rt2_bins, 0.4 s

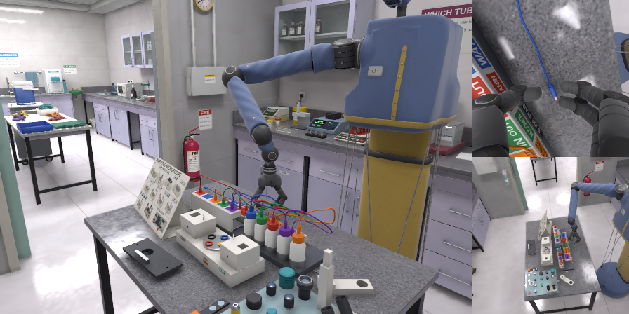R 531 -342 46, 0 0 -100, -83 55 0, 28, tips 0 -26 158, 15 24 160, -15 25 160. Base. Camera 1669 499 690, -71 -65 -27, -68 74 -1

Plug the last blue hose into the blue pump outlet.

0 128 130 114 128 128 130 209 128 128 128 128 128 128 128 128 128 128 128 128
